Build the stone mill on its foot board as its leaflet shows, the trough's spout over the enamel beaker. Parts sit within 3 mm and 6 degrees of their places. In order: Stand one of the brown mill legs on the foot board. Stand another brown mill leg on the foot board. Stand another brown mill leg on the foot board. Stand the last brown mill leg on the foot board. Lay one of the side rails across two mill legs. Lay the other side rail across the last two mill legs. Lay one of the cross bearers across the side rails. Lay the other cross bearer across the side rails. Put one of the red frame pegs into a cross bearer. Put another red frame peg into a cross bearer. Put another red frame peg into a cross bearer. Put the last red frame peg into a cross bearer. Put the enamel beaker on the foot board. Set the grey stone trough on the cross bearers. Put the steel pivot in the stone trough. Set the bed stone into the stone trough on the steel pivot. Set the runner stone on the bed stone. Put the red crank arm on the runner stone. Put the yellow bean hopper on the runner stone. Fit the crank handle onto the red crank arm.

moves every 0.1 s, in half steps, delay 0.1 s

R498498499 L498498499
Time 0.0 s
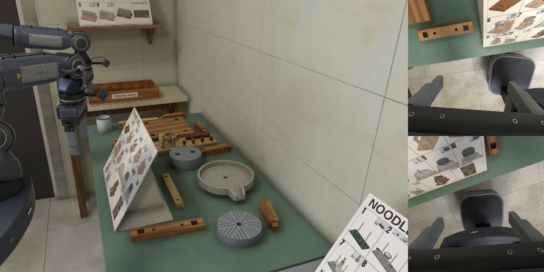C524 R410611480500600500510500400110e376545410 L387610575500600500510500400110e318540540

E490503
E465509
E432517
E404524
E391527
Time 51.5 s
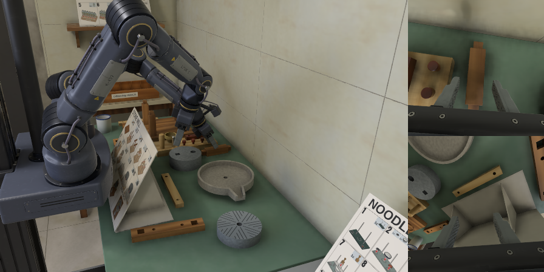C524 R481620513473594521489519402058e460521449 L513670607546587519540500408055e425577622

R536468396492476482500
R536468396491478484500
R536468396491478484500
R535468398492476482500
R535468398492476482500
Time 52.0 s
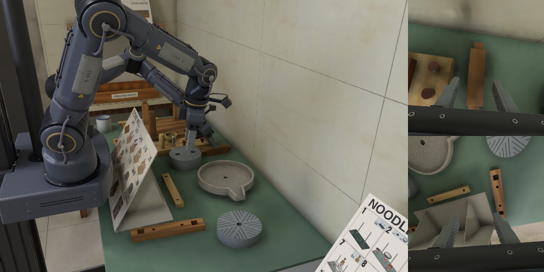C524 R491612485485598509512511401058e447515439 L513670607546587519540500408055e425577622

R533470403491478484500
R533470408491480484500
R529474421492482487500 L498498499
R521478435493486489500
R511488464496492492500
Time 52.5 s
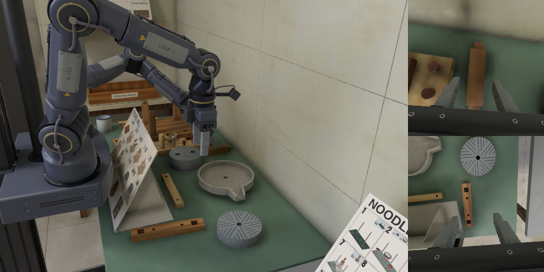C524 R499605461498600501532501405058e436512434 L513670607546587519540500408055e425577622

hold
R498498499
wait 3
R497500501
L499498502
hold
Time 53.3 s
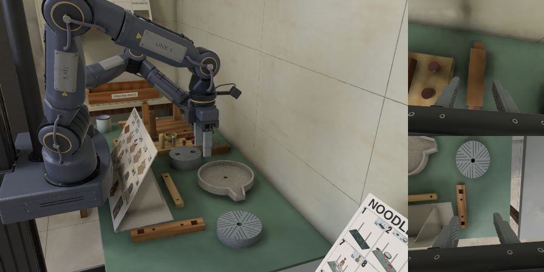C524 R500604458500600500533500406058e434511433 L513670607546587519540500408055e425577622

hold
hold
L504518501
L512538502502500501500
L519544507
L519540507501500498460
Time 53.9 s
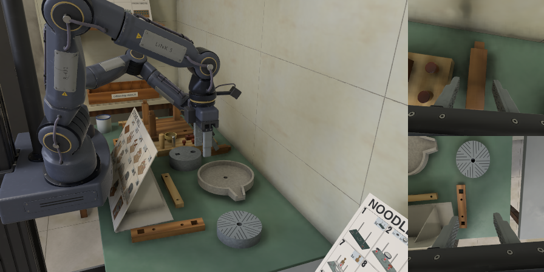C524 R500604458500600500533500406058e434511433 L514674608546587520540500408055e427580621

L511524506501500498460
L503508503500500500460
hold
L500500500500500500460
L498500499500500500464
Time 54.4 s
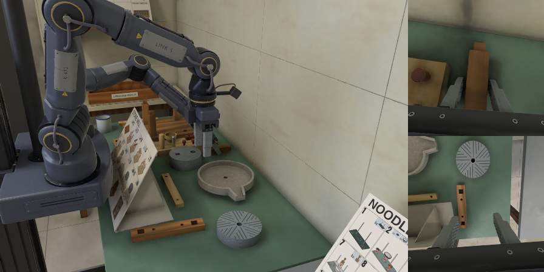C524 R500604458500600500533500406058e434511433 L517680609546587520540500408036e430585619

L498500499
hold
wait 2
L498466499e492484505
L496436501503504503500e490460505
L494430506508512513500e497450497
